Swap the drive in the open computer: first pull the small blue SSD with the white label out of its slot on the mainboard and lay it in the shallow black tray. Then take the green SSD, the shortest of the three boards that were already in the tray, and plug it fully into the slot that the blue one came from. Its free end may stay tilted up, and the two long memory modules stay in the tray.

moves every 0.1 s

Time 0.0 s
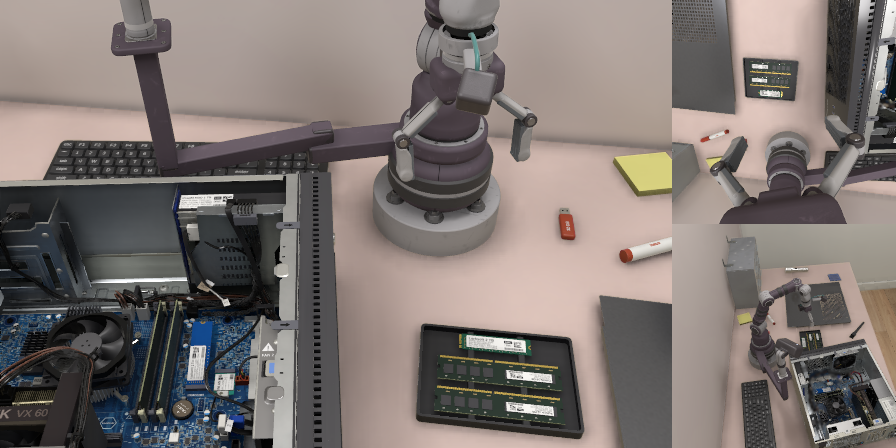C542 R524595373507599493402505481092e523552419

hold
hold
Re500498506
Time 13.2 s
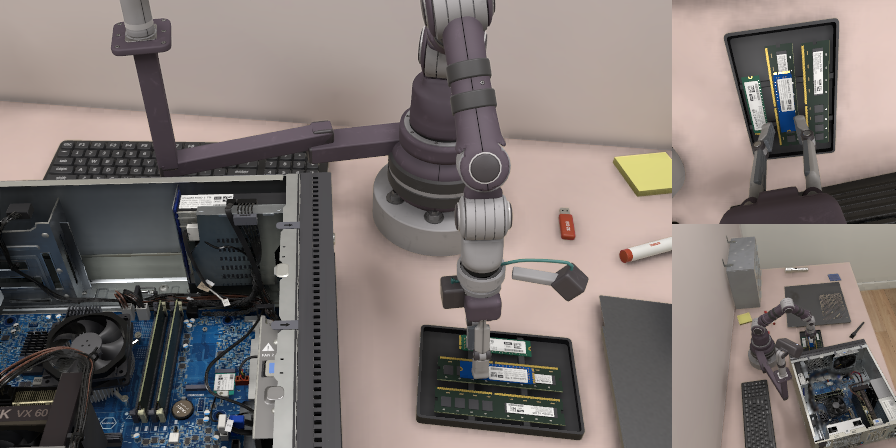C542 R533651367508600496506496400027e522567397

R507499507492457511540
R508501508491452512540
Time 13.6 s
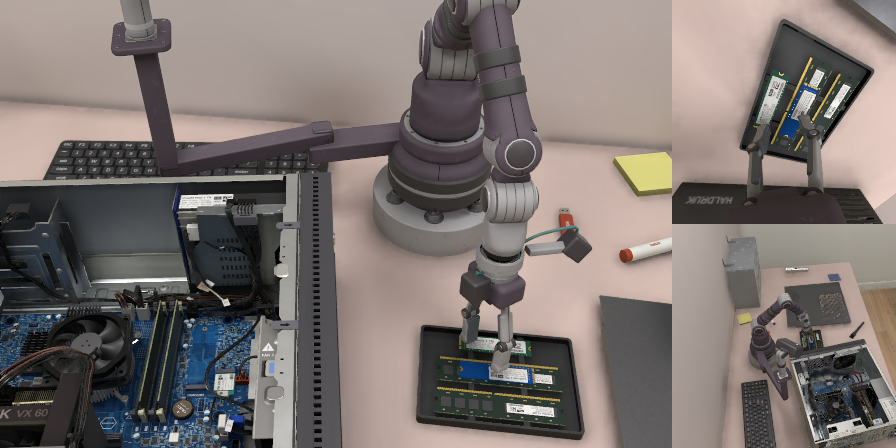C542 R536652369499599487557490418042e528564399

R509501509490449513540
R508502509491450512540
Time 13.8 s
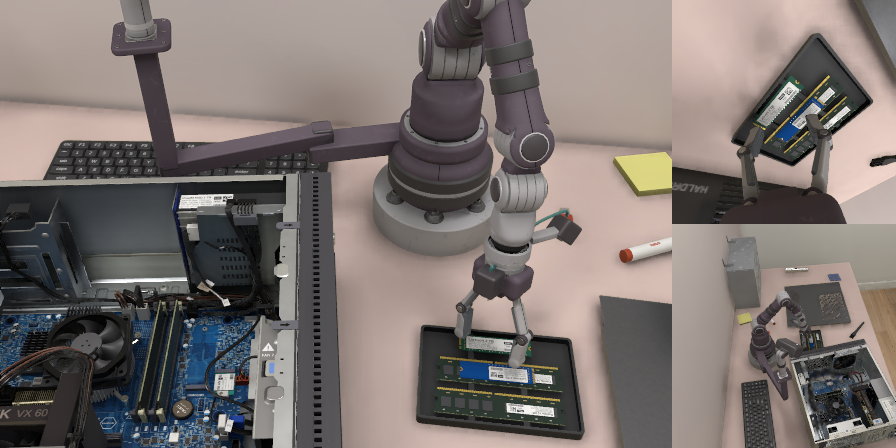C542 R537652371496598481579491439060e531563400

R508503508491453512533
R507506507493459510500
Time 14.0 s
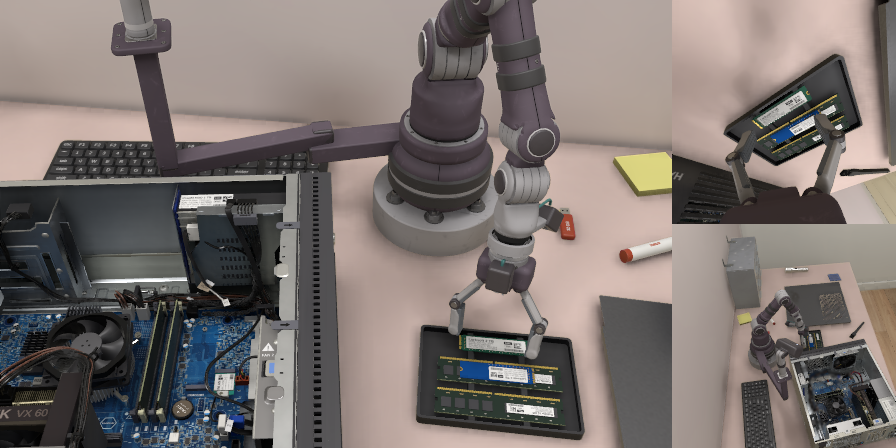C542 R539652372495597475592495462077e533563401

R506509505494468508500
R503511503496479505500
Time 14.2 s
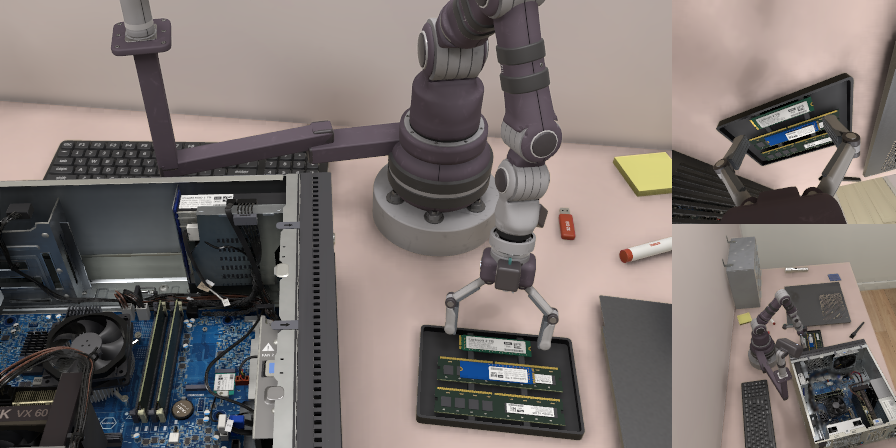C542 R540654373496596471598498479088e534563400

R502512502498488503500
R501511501499494502500
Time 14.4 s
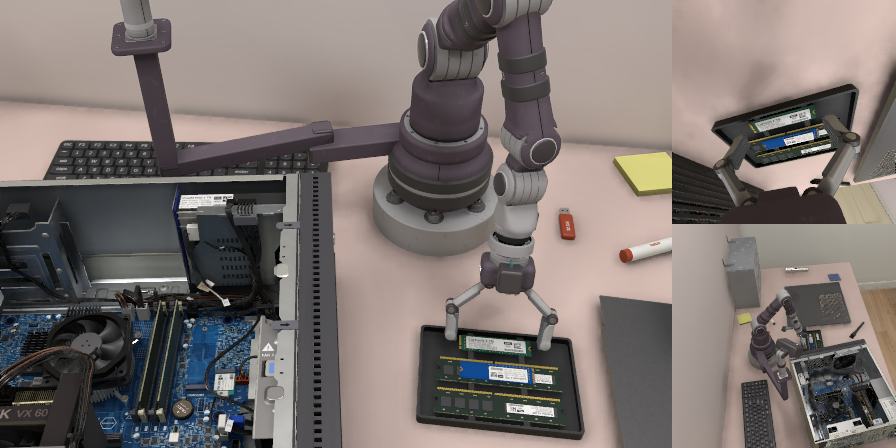C542 R540656373496595470599499486088e535565399

R500508501
R500505500
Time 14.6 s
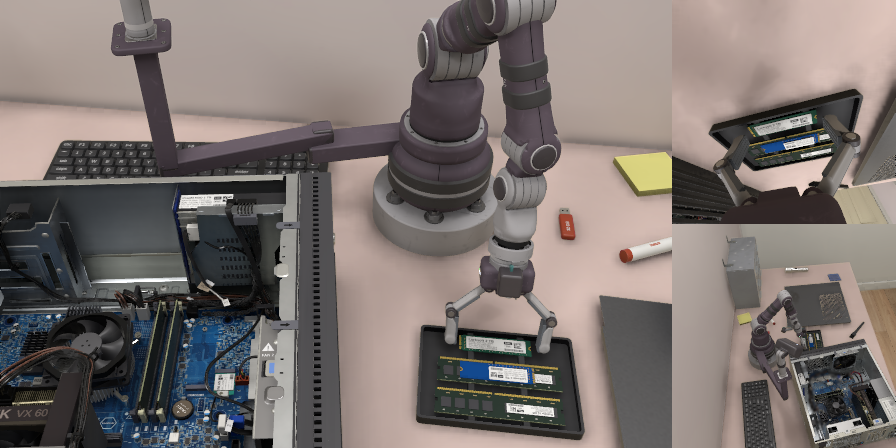C542 R540657373496595469599500487088e535566398

hold
hold
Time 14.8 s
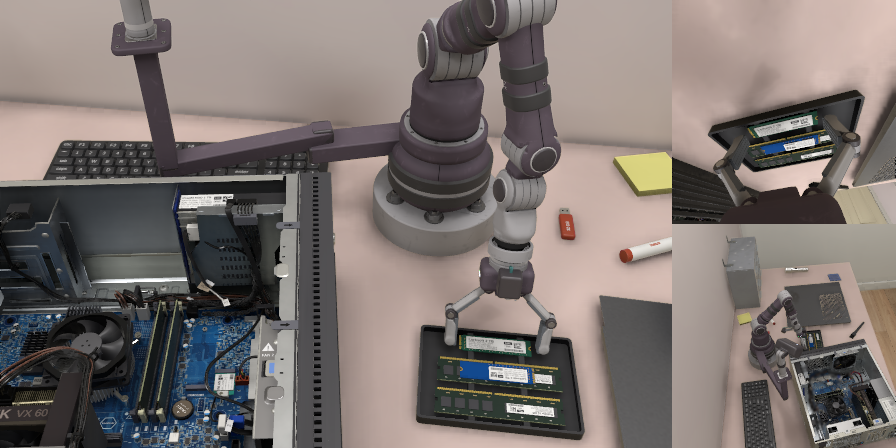C542 R540658373496595469599500487088e535566397

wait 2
R500501499
R500503499500500499488
hold
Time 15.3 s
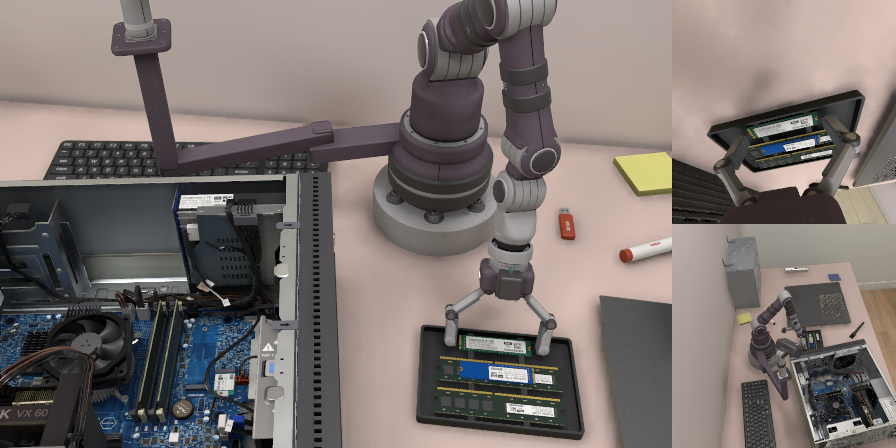C542 R540658373496595470599500487088e535567397

R500502499
hold
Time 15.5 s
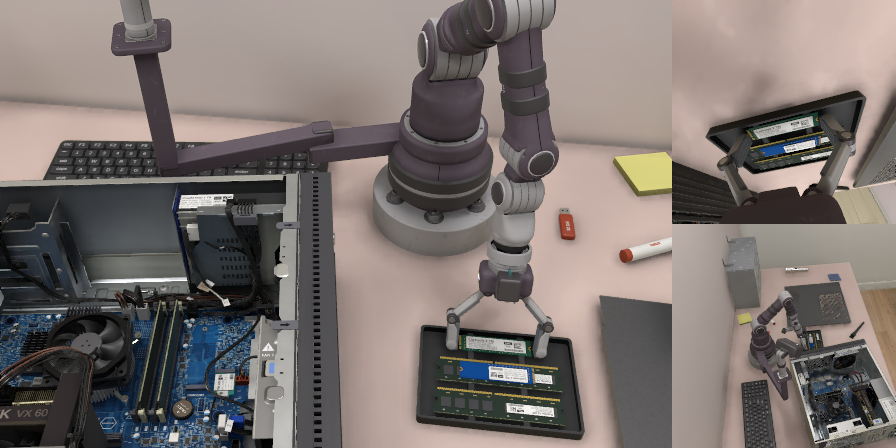C542 R540658373497595470599499487080e535567397

hold
hold
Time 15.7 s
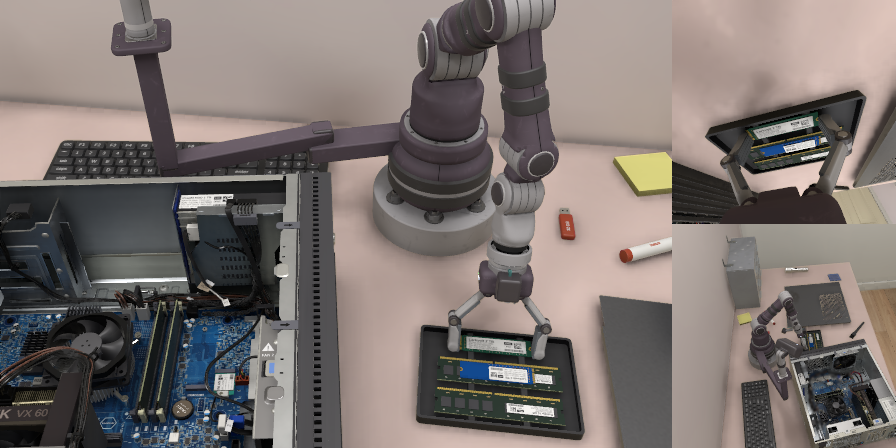C542 R540658373496595469599499487080e535567397

R500500500
R500497500
R499494500
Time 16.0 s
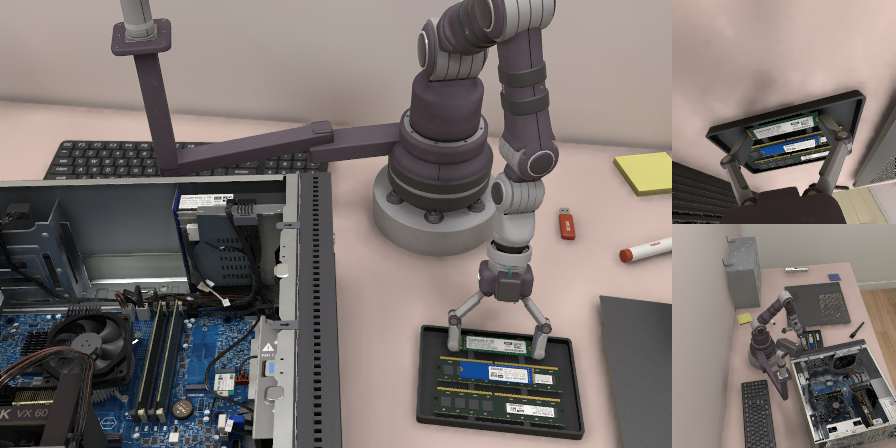C542 R540658373497595469599499487080e535567397

R495491502
R490490504
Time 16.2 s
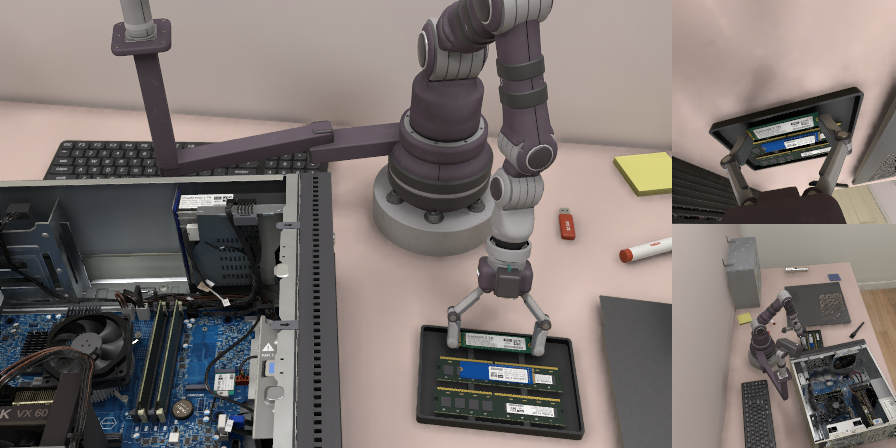C542 R539656373497595469599499487080e534566398

R480492508
R474495511
